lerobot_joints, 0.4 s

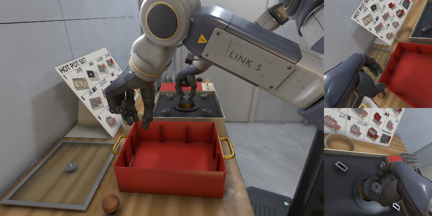R joints -10 47 -69 92 6 -114 94, 404 69 109, 0 0 -100, 94 -35 0, 28, tips 15 25 124, 24 67 125, 6 68 125, -10 42 56, -22 41 51. L joints 102 57 -69 106 75 -81 -22, 383 431 192, 0 0 -100, -97 26 0, 24, tips 15 -27 124, 24 -66 125, 7 -66 125, -10 -40 66, -21 -39 60. Torso joints 609. Base. Camera 161 735 399, 42 -80 -43, -89 -45 -5
{"right_j1.pos": -10.1, "right_j2.pos": 46.5, "right_j3.pos": -69.5, "right_j4.pos": 92.5, "right_j5.pos": 6.5, "right_j6.pos": -113.7, "right_j7.pos": 94.2, "right_grip.pos": 29, "right_thumb_x.pos": 14.7, "right_thumb_y.pos": 24.9, "right_thumb_z.pos": 124.4, "right_index_x.pos": 23.8, "right_index_y.pos": 67.2, "right_index_z.pos": 125.0, "right_middle_x.pos": 6.3, "right_middle_y.pos": 68.0, "right_middle_z.pos": 125.1, "right_ring_x.pos": -10.0, "right_ring_y.pos": 41.8, "right_ring_z.pos": 55.9, "right_little_x.pos": -21.8, "right_little_y.pos": 41.4, "right_little_z.pos": 50.9, "left_j1.pos": 102.1, "left_j2.pos": 57.4, "left_j3.pos": -69.5, "left_j4.pos": 106.0, "left_j5.pos": 75.3, "left_j6.pos": -81.3, "left_j7.pos": -21.7, "left_grip.pos": 25, "left_thumb_x.pos": 15.3, "left_thumb_y.pos": -27.3, "left_thumb_z.pos": 124.0, "left_index_x.pos": 23.8, "left_index_y.pos": -66.4, "left_index_z.pos": 125.1, "left_middle_x.pos": 6.6, "left_middle_y.pos": -66.0, "left_middle_z.pos": 125.1, "left_ring_x.pos": -9.8, "left_ring_y.pos": -40.4, "left_ring_z.pos": 65.8, "left_little_x.pos": -20.9, "left_little_y.pos": -39.2, "left_little_z.pos": 59.6, "t1.pos": 608.8, "forward.pos": 0.0, "left.pos": 0.0, "turn_left.pos": 0.0}

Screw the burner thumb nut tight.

{"right_j1.pos": -2.8, "right_j2.pos": 46.5, "right_j3.pos": -75.2, "right_j4.pos": 97.7, "right_j5.pos": 8.5, "right_j6.pos": -105.6, "right_j7.pos": 84.0, "right_grip.pos": 31, "right_thumb_x.pos": 14.2, "right_thumb_y.pos": 24.2, "right_thumb_z.pos": 124.4, "right_index_x.pos": 23.8, "right_index_y.pos": 67.7, "right_index_z.pos": 125.0, "right_middle_x.pos": 6.4, "right_middle_y.pos": 68.5, "right_middle_z.pos": 125.2, "right_ring_x.pos": -10.4, "right_ring_y.pos": 42.5, "right_ring_z.pos": 55.6, "right_little_x.pos": -21.4, "right_little_y.pos": 41.4, "right_little_z.pos": 50.8, "left_j1.pos": 102.1, "left_j2.pos": 57.4, "left_j3.pos": -69.5, "left_j4.pos": 106.2, "left_j5.pos": 75.3, "left_j6.pos": -81.3, "left_j7.pos": -21.6, "left_grip.pos": 25, "left_thumb_x.pos": 15.2, "left_thumb_y.pos": -27.4, "left_thumb_z.pos": 124.0, "left_index_x.pos": 23.7, "left_index_y.pos": -65.7, "left_index_z.pos": 125.1, "left_middle_x.pos": 6.6, "left_middle_y.pos": -66.1, "left_middle_z.pos": 125.0, "left_ring_x.pos": -9.9, "left_ring_y.pos": -40.3, "left_ring_z.pos": 65.7, "left_little_x.pos": -20.7, "left_little_y.pos": -39.2, "left_little_z.pos": 59.7, "t1.pos": 609.0, "forward.pos": 0.0, "left.pos": 0.0, "turn_left.pos": 0.0}
